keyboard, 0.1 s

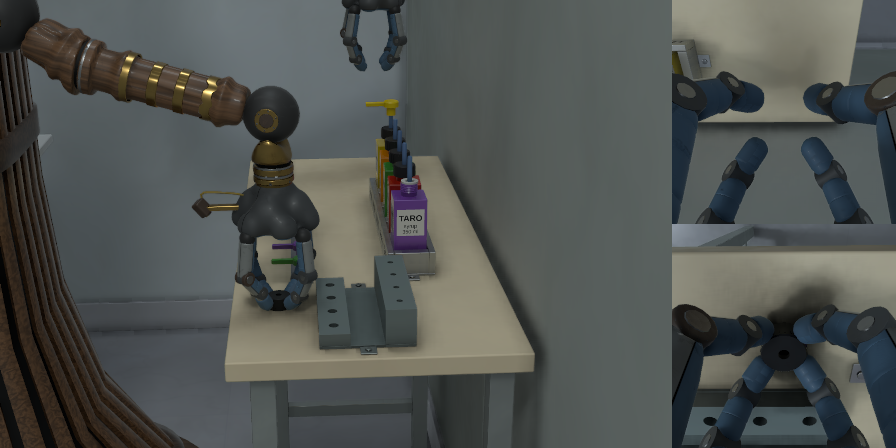R -97 635 1457, 0 100 0, 68 0 73, 30, tips 0 -25 178, 25 -1 178, 1 25 178, -25 0 178. L 72 409 2151, -1 100 0, -73 0 68, 50, tips 0 35 178, 35 0 178, 0 -35 178, -35 1 178. Base. Camera 656, 0 34 94, 100 1 0

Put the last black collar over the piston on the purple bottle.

R> r6 q1 x15
